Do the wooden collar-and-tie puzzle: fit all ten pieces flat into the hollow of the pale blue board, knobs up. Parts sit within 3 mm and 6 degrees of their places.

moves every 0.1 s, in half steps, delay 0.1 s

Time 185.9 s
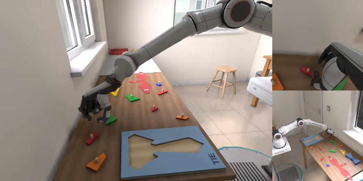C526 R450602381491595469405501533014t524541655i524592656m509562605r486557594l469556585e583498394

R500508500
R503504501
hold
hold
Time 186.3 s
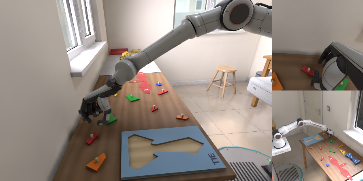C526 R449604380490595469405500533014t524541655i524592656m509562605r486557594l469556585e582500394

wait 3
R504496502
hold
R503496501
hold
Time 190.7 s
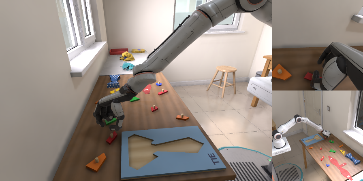C526 R465608377484594471413500550015t524541654i524592657m508561605r486557594l470556585e588485388

R540500509500510500500
R537500508500508500500
R531502505499506498500
R518500503501504497500
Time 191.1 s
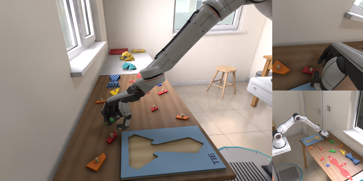C526 R472608378481594473417499556015t524541654i524592657m508561605r486557594l470556585e591480388

hold
R503498501500500500500
R503498501
hold
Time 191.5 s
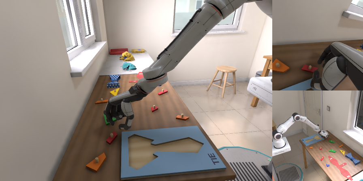C526 R474608379482595473418500557015t524541654i524592657m508561605r486557594l470556585e592479387

hold
R495504496
R488512488
R482524481500502500500
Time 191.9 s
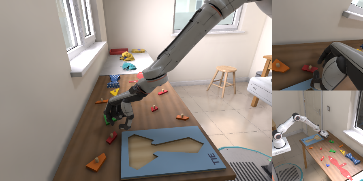C526 R473608378481595473418500557015t524541654i524592657m508561605r486557594l470556585e592479387

R478530478t500503500i500497500
R483526482t500505500i501495500
R490518492i501495500
R496508498i501494499
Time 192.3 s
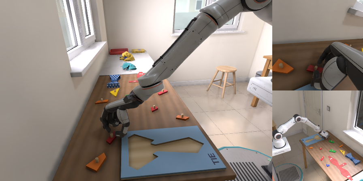C526 R469614374482595473418501558011t524544654i525590657m508561605r486557594l470556585e588486385

Rt500502500i500494499
Ri500495500
R502496499t500502500i500495500
Rt500503500i501495500
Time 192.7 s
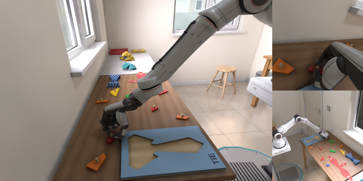C526 R469616374481595473419500558005t524547654i525584657m508561605r486557594l470556585e587488384

Rt500504500i501495500
R501492502t500504500i501495500
R501482502t500504500i500495500
R503470501t500500499i500498498r500500499
